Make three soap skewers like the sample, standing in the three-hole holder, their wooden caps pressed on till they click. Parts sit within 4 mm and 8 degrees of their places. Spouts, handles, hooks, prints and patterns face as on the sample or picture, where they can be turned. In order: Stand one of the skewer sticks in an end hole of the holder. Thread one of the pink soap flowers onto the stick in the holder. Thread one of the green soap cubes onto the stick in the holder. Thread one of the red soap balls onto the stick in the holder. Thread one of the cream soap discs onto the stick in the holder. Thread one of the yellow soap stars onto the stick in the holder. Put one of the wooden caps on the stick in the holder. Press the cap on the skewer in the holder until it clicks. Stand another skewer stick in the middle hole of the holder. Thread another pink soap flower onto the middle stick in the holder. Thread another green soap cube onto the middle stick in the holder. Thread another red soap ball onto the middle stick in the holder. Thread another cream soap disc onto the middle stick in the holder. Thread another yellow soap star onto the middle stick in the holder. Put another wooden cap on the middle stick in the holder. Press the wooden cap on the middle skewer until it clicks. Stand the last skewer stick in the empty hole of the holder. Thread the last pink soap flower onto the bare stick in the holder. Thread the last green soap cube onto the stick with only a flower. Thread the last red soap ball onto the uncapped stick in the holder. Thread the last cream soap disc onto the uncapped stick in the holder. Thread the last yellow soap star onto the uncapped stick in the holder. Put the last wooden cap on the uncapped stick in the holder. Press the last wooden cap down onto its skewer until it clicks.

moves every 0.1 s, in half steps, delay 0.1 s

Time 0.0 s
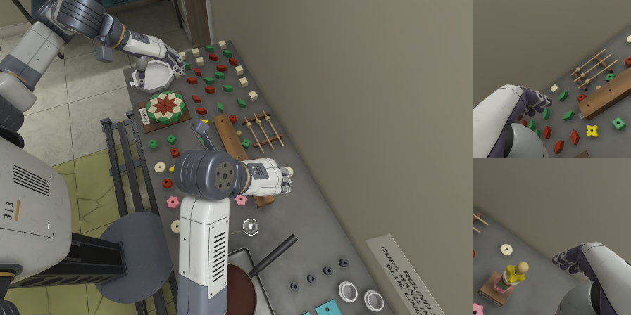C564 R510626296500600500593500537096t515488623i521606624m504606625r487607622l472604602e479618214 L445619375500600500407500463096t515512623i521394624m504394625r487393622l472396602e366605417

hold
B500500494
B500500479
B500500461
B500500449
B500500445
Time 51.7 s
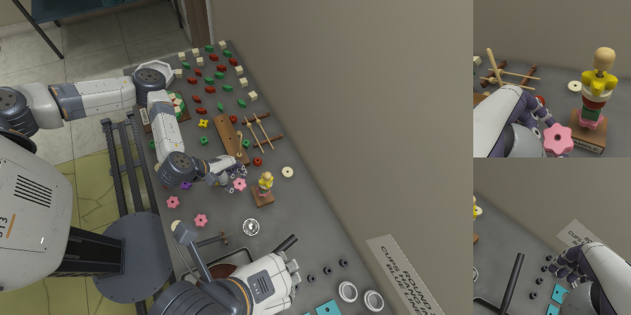C564 R509622251500600500593500537070t515505624i521589626m504590626r488590621l472592608e451595168 L499667313546584471446500416023t515481624i515429625m507457567r490459559l479459554e430636380

L496412540500540500500
L496412540500540500500
L498418541500540500500
L501424544500540500500
L507440549500540500500
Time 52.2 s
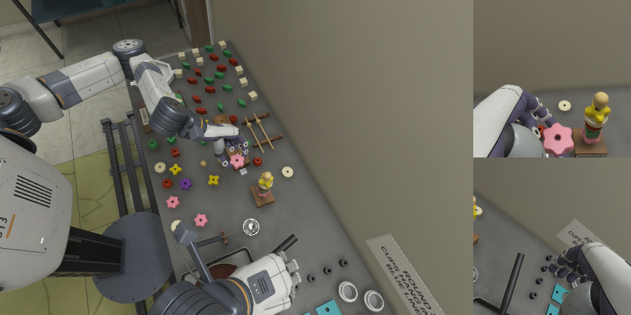C564 R509622250500600500593500537070t515505624i521589626m504590626r488590621l472592608e451595168 L498643323531584456418500443024t515482624i515430625m507456567r490459559l479459554e419623397

L514456556500542500500
L522478565500542500500t501493499i500506499
L528494574499540499500t501494499e462484525
L532510578497540500500e471494517
L534518576500538500500i501507499
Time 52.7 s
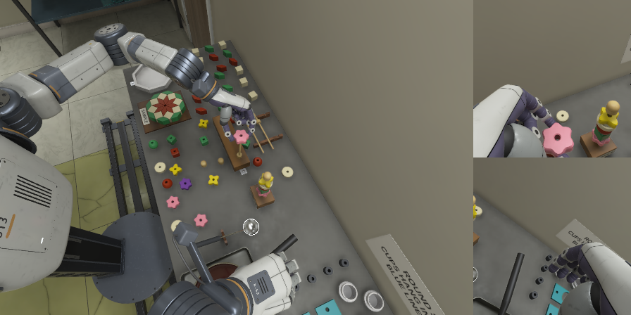C564 R509622250500600500593500537070t515505624i521589626m504590626r488590621l472592608e451595168 L501636337515584448404500472023t515481624i514429625m507456567r490459559l479459554e407617406

L529520564500530500500t501493500i502508499m500500499
L521516546500522497500t501491499i502509498m500500498r500499499l500500499
L511508521t501490499i501510498m500500497r500499498l500499498
L503504506501504499500t501489498i501511497
Lt501492499i501507499r499499498
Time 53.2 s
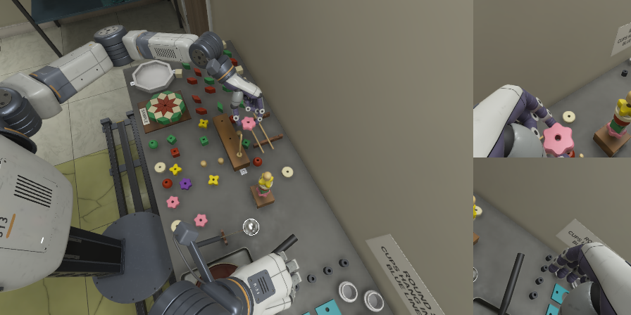C564 R509622251500600500593500537070t515505624i521589626m504590626r488590621l472592608e451595168 L507639351504584445400501494023t515481624i515430625m507456564r490458558l478459552e406618407

Lt501494499i501505499m500500501r499500500
Lm500500502r500500501l500501501
L493502493
L482502478500496500500i500506499r500500502l501501502
L474504469499494499500
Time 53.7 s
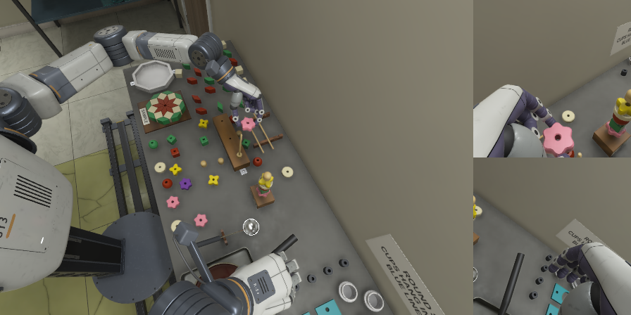C564 R509622251500600500593500537070t515505624i521589626m504590626r488590621l472592608e451595168 L507640350504584446400501494023t516481624i515430625m507456565r490458558l478459553e406618407

L474508466499494499500
L480512477499496499500
L491514489
L496518496
L493524499
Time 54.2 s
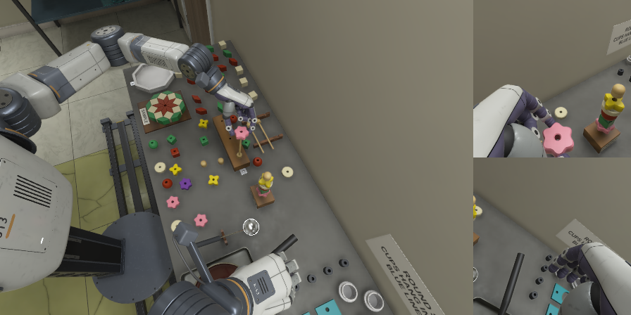C564 R509622250500600500593500537070t515505624i521589626m504590626r488590621l472592608e451595168 L502642344507583445400502490023t516481624i515429625m507456566r490458559l479460554e403619408

L490534499
L490540499
L493548499
L496554502t500495500m500500501
L499558501
